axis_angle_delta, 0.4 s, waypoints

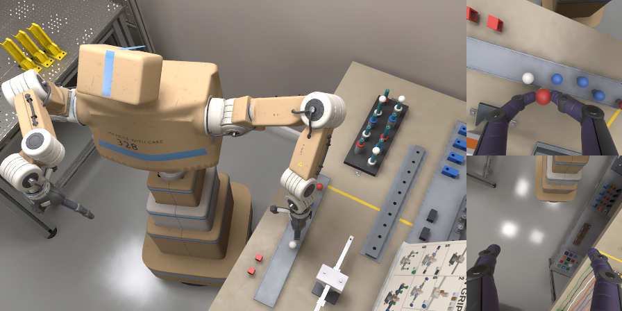R 387 -131 1258, 0 0 -100, 0 100 0, 126, tips 0 -74 146, 0 74 147. L 245 488 944, 1 0 -100, -100 0 -1, 17, tips 0 16 145, 0 -18 146. Base. Camera 778 477 2365, -48 -14 -87, -14 99 -8

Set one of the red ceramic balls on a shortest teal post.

right position: 0.0 -0.1 0.0; rotation: -0.75 -0.65 0.12 0.1; index: 0.0 0.0 0.0
left position: -12.9 7.3 2.1; rotation: 0.15 0.25 -0.96 1.5; gripper: 0.3; thumb: 0.0 -2.0 -0.9; index: 0.0 3.0 -1.5
base: 0.0 0.0 0.0
